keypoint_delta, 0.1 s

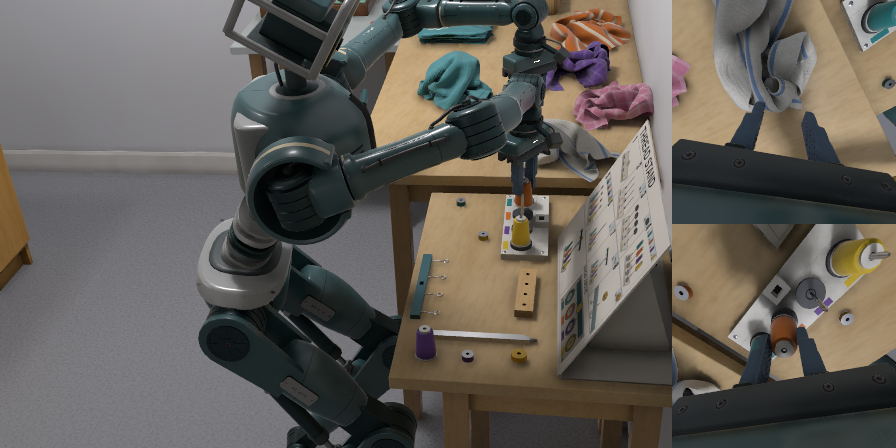R 298 933 1640, 0 100 0, -73 0 -69, 30. L 349 862 1876, 1 100 1, -88 1 -47, 46. Base. Camera 1021, -5 52 86, 100 9 0

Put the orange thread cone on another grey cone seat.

R499516500495500494507500506 L500500500 B500500500
